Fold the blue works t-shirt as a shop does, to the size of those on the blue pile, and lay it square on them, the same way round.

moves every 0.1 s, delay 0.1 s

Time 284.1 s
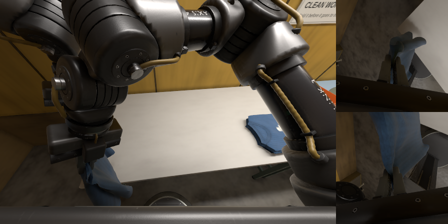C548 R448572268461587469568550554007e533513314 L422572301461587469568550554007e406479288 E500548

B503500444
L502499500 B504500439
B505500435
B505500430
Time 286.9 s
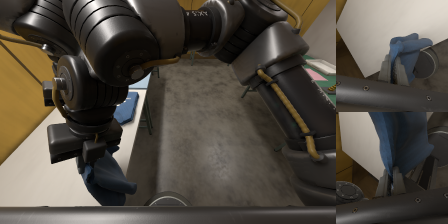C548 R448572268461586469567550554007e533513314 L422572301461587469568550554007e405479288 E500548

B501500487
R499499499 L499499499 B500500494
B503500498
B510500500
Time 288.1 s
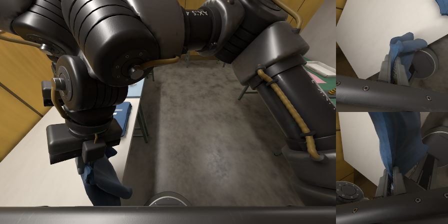C548 R448572268461587469567550554007e533513314 L422572301461587469568550554007e405479289 E500548

B570500500
B570500500
B570500500
B568500501
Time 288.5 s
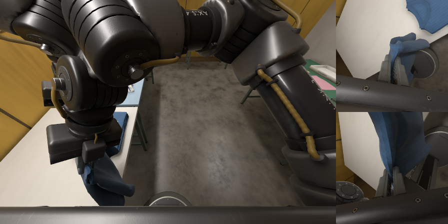C548 R448572268461586469567550554007e533513314 L422572301461587469568550554007e405479288 E500548

L500500499 B563500501
B560500500
B553500500
B547500500
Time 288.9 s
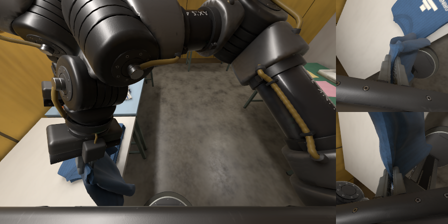C548 R448572268461586469567550554007e533513311 L422572301461587469568550554007e405479285 E500548

B538500500
B530500500
B520500500
B509500500
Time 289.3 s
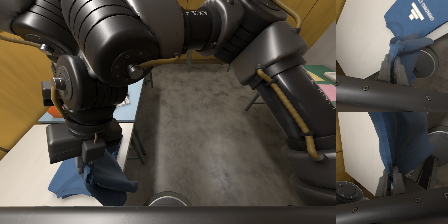C548 R448572267461586469567550554007e533513313 L422572300461587469568550554007e405479287 E500548

B504500503
B504500510
B507500520
B511500530
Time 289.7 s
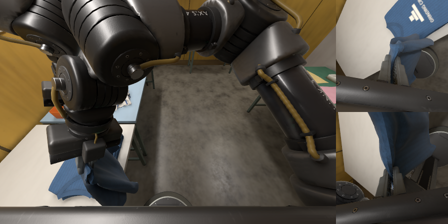C548 R448572268460587469567550554007e533513315 L421572301461587469568550554007e405479289 E500548

L498501503 B515500540
B519501550
R498500500 L499500500500499500500 B522501559
L499500498 B524501564
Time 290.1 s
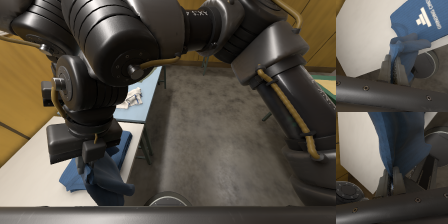C548 R448572268461586469567550554007e533513314 L421572301461587469568550554007e405479288 E500548

B526502570
B528502576
R500500500 B530502579
B531502580
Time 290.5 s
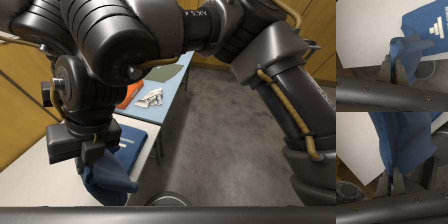C548 R448572268461586469568550554007e535513311 L421572300461587469568550554007e407479289 E500548

L499499500 B531502582
B531502581
R500499498500499500500 B530503580
L500500499 B528502576
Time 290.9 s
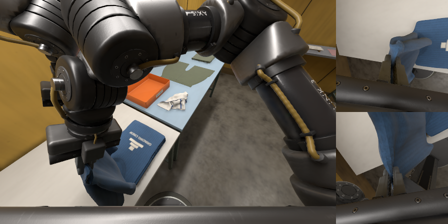C548 R448572267461586469567550554007e533513314 L421572300461587469568550554007e405479288 E500548

B527502571
B525502564
B522502558
B519501549
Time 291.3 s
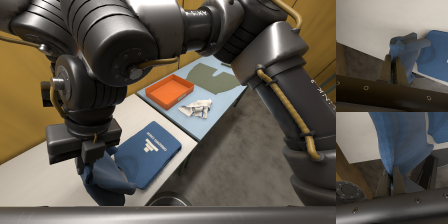C548 R448572267461586468567550554007e533513313 L421572300461587469568550554007e405479288 E500548

B516501541
L501499499 B513501532
B509501522
L502499500 B505501512
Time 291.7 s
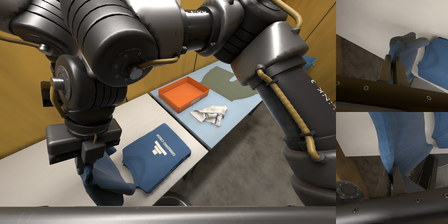C548 R448572267461587468567550554007e534513313 L421572301461587469568550554007e406479288 E500548

R502500500500501500500
hold
hold
hold
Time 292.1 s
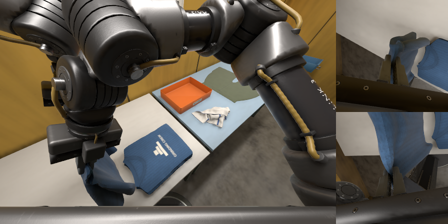C548 R448572268461587469568550554007e533513314 L421572301461587469568550554007e405479288 E500548

hold
B500500500
hold
hold
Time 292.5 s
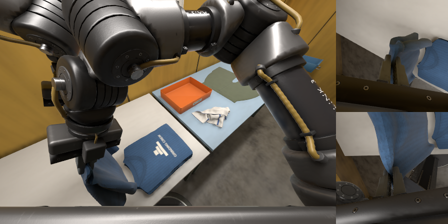C548 R448572268461587469568550554007e533513314 L421572301461587469568550554007e405479288 E500548

hold
hold
hold
hold
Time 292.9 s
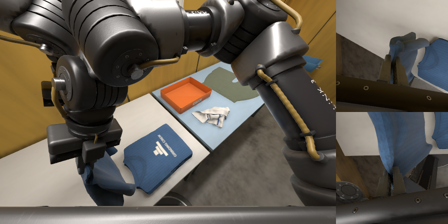C548 R448572268461587469568550554007e533513314 L421572301461587469568550554007e405479288 E500548

hold
hold
hold
hold
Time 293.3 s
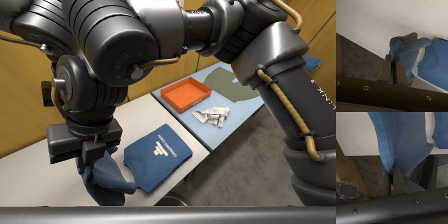C548 R448572268461587469568550554007e533513314 L421572301461587469568550554007e405479288 E500548

hold
hold
hold
hold
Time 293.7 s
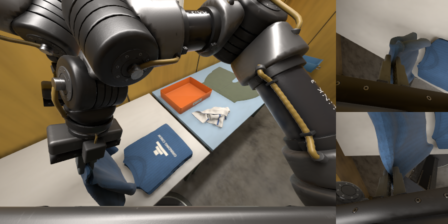C548 R448572268461587469568550554007e533513314 L421572301461587469568550554007e405479288 E500548

hold
hold
hold
hold
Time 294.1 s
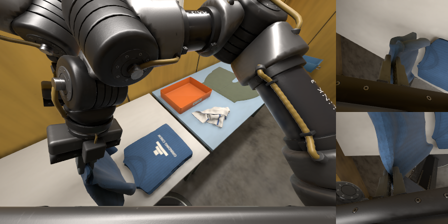C548 R448572268461587469568550554007e533513314 L421572301461587469568550554007e405479288 E500548

hold
hold
hold
hold
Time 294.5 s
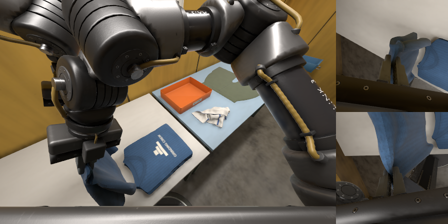C548 R448572268461587469568550554007e533513314 L421572301461587469568550554007e405479288 E500548

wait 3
R501504500 L501504500
R502508500 L502508500
R503514500 L503514501500501500500
R504517501 L505517503
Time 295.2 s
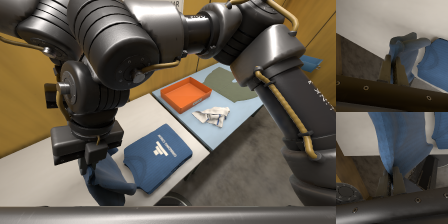C548 R448575268461587469568550554007e533515315 L422575301461587469568550554007e405481291 E500548

R506521503500501500500 L507521505500501500500
R509523505 L510523506
R512523508500501500500 L514523508500501500500
R515522509500501500500 L517522510
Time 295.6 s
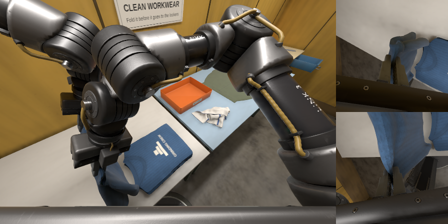C548 R452585270460587469569550553007e535521318 L426585303460587469569550553007e409487299 E500548

R519520512 L520520512
R521518514 L521518514
R522515515 L522515516501500500500e523510514
R522514516501500499500 L522514516501500499500
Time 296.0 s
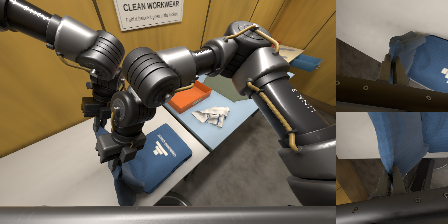C548 R459592274460587469569550552007e541526321 L433592308460587469569550552007e415492305 E500548

R523512516502500498500 L523512517502500498500
R523511517502500498500 L523511517
R523511517502500498500 L522511517502500498500
R523512517501500498500 L522512516502500498500
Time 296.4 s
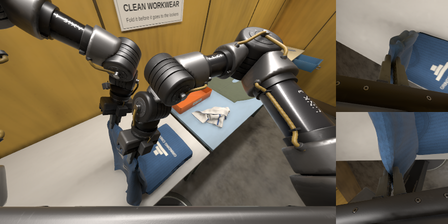C548 R468597281462588471570548553007e551529324 L443597315462588471570548553007e424496310 E500548

R522513516501500498500 L522513516502500498500
R521515515501500498500 L522515515502500498500
R520516515502500498500 L520517515501500498500
R520518514502500498500 L519518515501500498500
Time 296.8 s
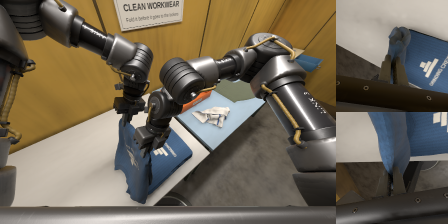C548 R478603289465590473572544554007e561533326 L453603322465590473571545554007e433503315 E500548

R519519514502500498500e515507501 L519519514502500498500
R519520514501500498500e516507501 L519520513502500498500
R518520514501500498500 L519520513502500498500
R518521513502500498500 L518521514502500498500
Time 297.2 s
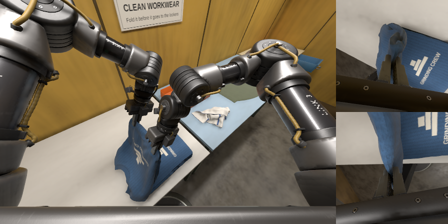C548 R486612294467591475573542554007e568537326 L461612328467591475572542555007e440510319 E500548

R518522513502500498500 L518522514502500498500
R518522513502500498500 L518522513502500498500
R518522513502500497500 L518522513502500497500e510523508
R518521513502500497500 L517521512502500497500e508525508
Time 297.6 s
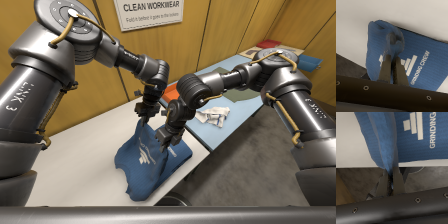C548 R494621300470592477574538556007e573543326 L468621334469592477574539556007e446519322 E500548

R517522513502500497500 L517522512503500497500e509522506
R517522512503500497500 L517523512503500497500
R517522512503500497500 L517522512503500496500
R517523512503500496500 L517523512503500496500e504525505
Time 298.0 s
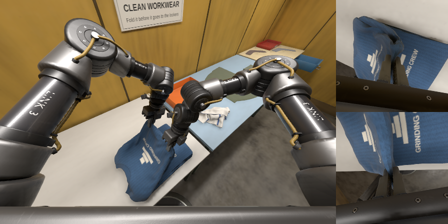C548 R501630305474594480575533557007e577547326 L475631339474594480575533557007e451528324 E500548

R516523512503500496500 L516523512504500496500e504526505
R515523512503500496500 L515524512504500496500
R516523512503500496500 L515523512503500496500
R516523511503500497500 L516523511503500496500e509527501
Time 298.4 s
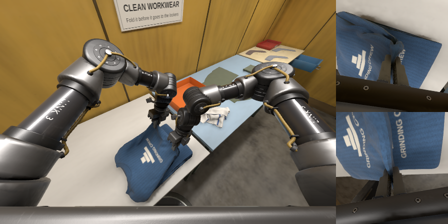C548 R507639309478596483577528558007e579551326 L481639343478596483577528558007e453536325 E500548

R517523511503500497500 L517523511503500497500e509526501
R516524511503500497500 L516524512503500497500e510527500
R515522511 L516522512502500497500e512528498
R515521511502500498500 L515521510502500498500
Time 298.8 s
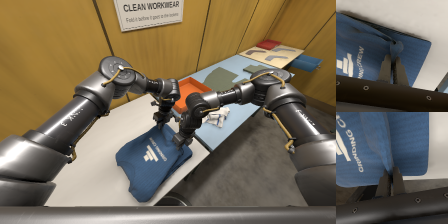C548 R513649314482597486578522559007e581556325 L487649348482597486578523559007e457547325 E500548

R514517510 L513517509
R512513508 L513513508
R510509506 L510509507
R507506505 L507506505
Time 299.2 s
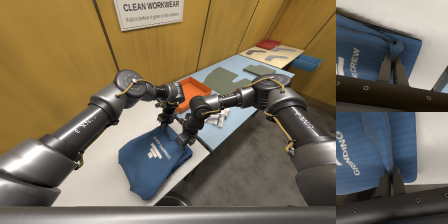C548 R519656318483598487578521559007e585561324 L493656352483598487578521559007e466557322 E500548

L503504503
R501501501
L500500501
hold
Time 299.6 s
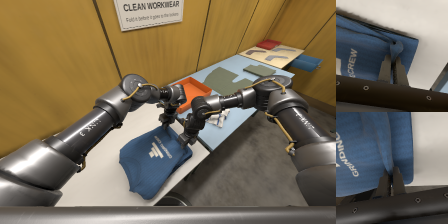C548 R520656318483598487578521559007e586561324 L494657352483598488578521559007e468558321 E500548

hold
L500500500500500499500
hold
R501500501501500499500 L501500501501500499500
R503500502501500498500 L504500502502500498500
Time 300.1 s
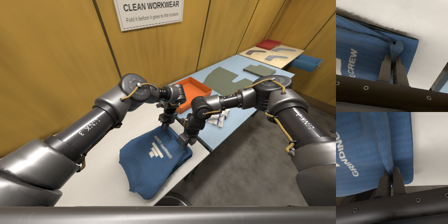C548 R520656318483598488578521559007e586561324 L494657352484598487578521559007e468558321 E500548

R506501503502500497500 L507501503502500497500
R508502504503500496500 L508502504503500496500e494505502
R508503504503500496500 L508503504503500496500e495507502
R507503504502500497500 L507504503502500497500e497505501
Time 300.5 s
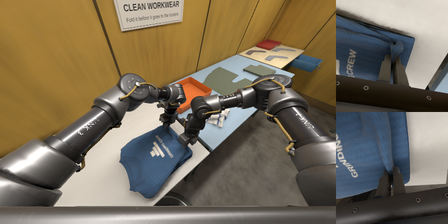C548 R522658320487599491579516559007e585561324 L497658354488599491579515559007e466560322 E500548

R505504502502500498500 L505504503502500498500
R505503502501500498500 L504503502
R504503502501500498513 L504502503501500498512
R504503503501500498500 L504503502501500498500
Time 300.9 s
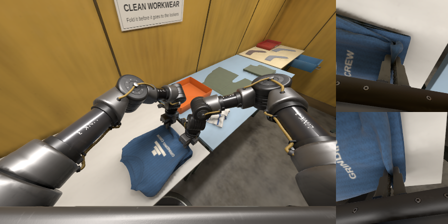C548 R524658321490599492579513560007e585560325 L498658355489599493579513560007e466560322 E500548

R504502503502500497526 L504502503502500497526
R504500504503500497500 L505501504502500496500
R504499504503500496513 L505499504503500496514
R506499504503500496500 L505500504503500496500
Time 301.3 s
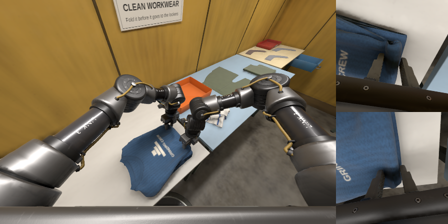C548 R526658322494600495580508560040e583559324 L500658356494600495580508560040e463560323 E500548

R506499504503500496511 L506499504503500496511
R506498505503500496500 L506498505503500496500
R505493504502500497500 L505493504503500497500
R503486502 L502486503
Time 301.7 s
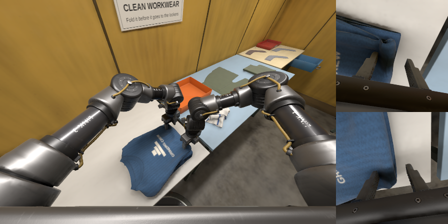C548 R528658324499600499580501560057e581557325 L503658357499600499580501560057e460559324 E500548

R500478500e500480501 L501477500
R498470498 L498470498
R495466496 L495465496
R491464493 L491464493
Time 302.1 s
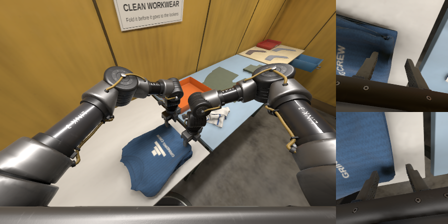C548 R528648324500600500580500560057e581548325 L502648358500600501580500560057e456550325 E500548

R489469492 L490469492
R491477493 L490477493
R493486495 L493487495
L497495497499500500500
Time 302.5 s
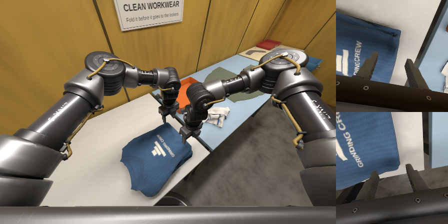C548 R525636321500600500580500560057e579541325 L499636355500600501580499560057e449543327 E500548

hold
hold
hold
hold
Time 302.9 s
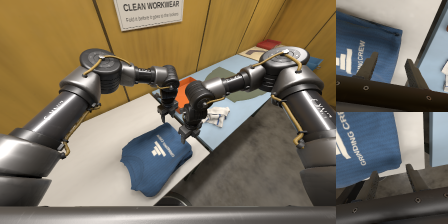C548 R524635321500600500580500560057e579541325 L498635354500600500580500560057e449542327 E500548

B493500500
B481500500
B467500500
B456500500
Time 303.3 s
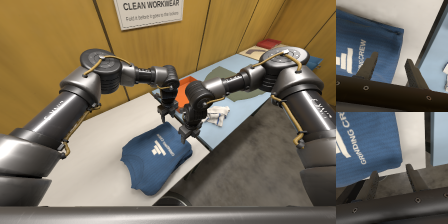C548 R524636320500600499580501560057e579540320 L498636353500600499580500560057e449542322 E500548

B447500500
B440500500
B438500500
L500501502 B437500500
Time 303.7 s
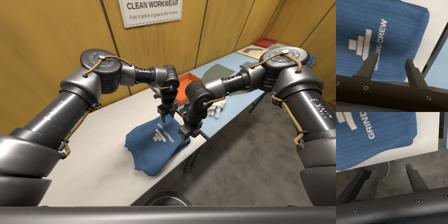C548 R524635321500600500580500560057e579541322 L498635355500600500580500560057e449542324 E500548

B442500499
B448500499
B457500499
B468500500
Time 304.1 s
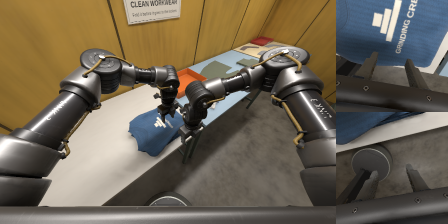C548 R524635321500600500580500560057e579541324 L498635355500600500580500560057e449542326 E500548

B482500500
hold
hold
hold
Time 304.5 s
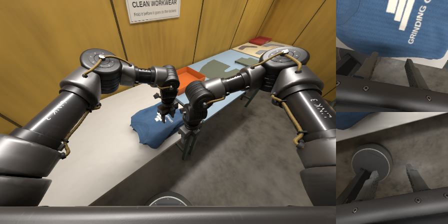C548 R524635321500600500580500560057e579541326 L498635355500600500580500560057e449542327 E500548

hold
hold
hold
hold
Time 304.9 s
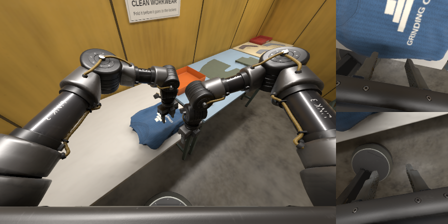C548 R524635321500600500580500560057e579541326 L498635355500600500580500560057e449542327 E500548

hold
hold
hold
R499499499500498500500 L496498498
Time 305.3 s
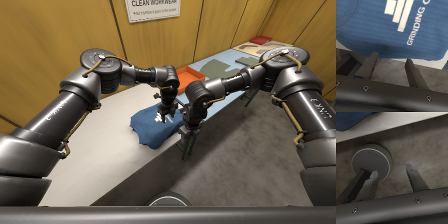C548 R524635320500600499580500560057e579541325 L498636354500600500580500560057e449542326 E500548

R497499499501496500500 L492497498
R495499500501494500500 L486495499
R494500500501492500500 L481493498
R493500500501489500500 L476492495
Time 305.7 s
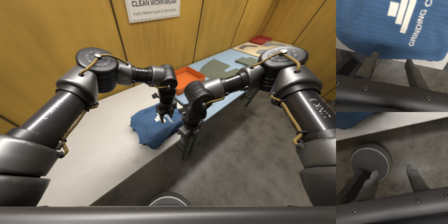C548 R523635321500600500576500565057e577540325 L494634354500600500580500560057e443541327 E500548

R492499500501487500500 L472491493
R490499500501485500500 L470490492
R488500500502484499500 L470490490
R487501501502483499500 L469491489
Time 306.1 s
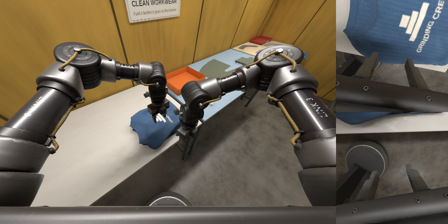C548 R519635321500600502562499579057e572540326 L483630351500600500580500560057e429537328 E500548

R486501502502482500500 L468491488
R485502503502482500500 L467491486
R485502504502481500500 L467491485e465488492
R485503504502482500500 L467491484
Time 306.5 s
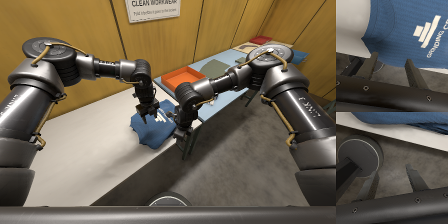C548 R513636322500600505539496592057e566540326 L470627346500600500580500560057e415533325 E500548

R484503505502482500500 L465490482
R483504505502482500500 L464490480
R482504506502481500500 L463491479
R482505506502481500500 L462491477
